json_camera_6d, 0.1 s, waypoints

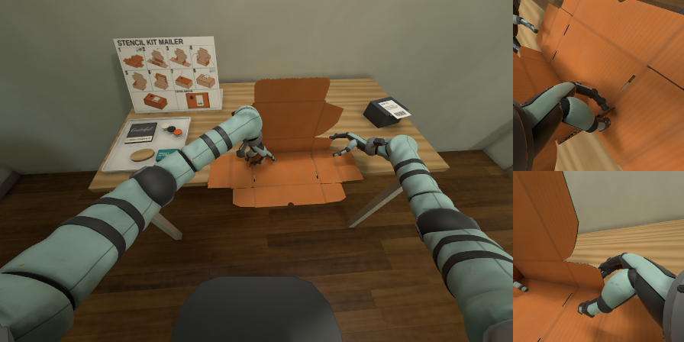R 293 -93 692, -85 35 40, -7 -81 58, 61, tips 13 3 104, 18 76 105, 4 75 106. L -22 -41 677, -47 40 79, -88 -16 -45, 49, tips 13 -28 104, 24 -44 101, 4 -134 79. Base. Head 0 46. Camera 1337, 0 -58 -81
{"right": {"position": [0.293, -0.093, 0.692], "rotation": [-0.528, -0.465, -0.711, -0.067, -0.811, 0.581], "gripper": 0.061, "thumb": [0.013, 0.003, 0.104], "index": [0.018, 0.076, 0.105], "middle": [0.004, 0.075, 0.106]}, "left": {"position": [-0.022, -0.041, 0.677], "rotation": [0.054, 0.905, -0.422, -0.881, -0.156, -0.447], "gripper": 0.049, "thumb": [0.013, -0.028, 0.104], "index": [0.024, -0.044, 0.101], "middle": [0.004, -0.134, 0.079]}, "base": [0.000, 0.000, 0.000], "head": [-0.001, 0.803]}

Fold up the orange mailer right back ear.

{"right": {"position": [0.252, -0.047, 0.658], "rotation": [-0.522, -0.470, -0.712, -0.063, -0.811, 0.582], "gripper": 0.061, "thumb": [0.013, 0.003, 0.104], "index": [0.018, 0.076, 0.106], "middle": [0.004, 0.075, 0.106]}, "left": {"position": [-0.024, -0.035, 0.684], "rotation": [0.039, 0.902, -0.431, -0.827, -0.213, -0.521], "gripper": 0.034, "thumb": [0.014, -0.042, 0.101], "index": [0.015, -0.030, 0.093], "middle": [0.003, -0.123, 0.091]}, "base": [0.000, 0.000, 0.000], "head": [0.001, 0.799]}
